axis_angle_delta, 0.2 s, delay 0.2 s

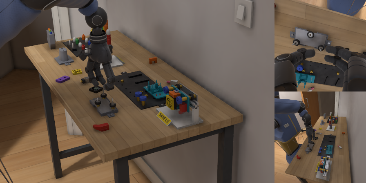R 617 -128 62, 1 0 -100, -38 93 0, 27, tips 0 -26 159, 15 24 160, -15 24 160. Base. Camera 449 -1667 759, 17 89 -42, 98 -21 -5

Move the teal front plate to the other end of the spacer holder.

position: 0.2 0.0 0.5; gripper: 5.2; thumb: 0.0 -1.3 0.5; index: 0.0 1.6 0.9; middle: 0.0 1.7 1.0
base: 0.0 0.0 0.0
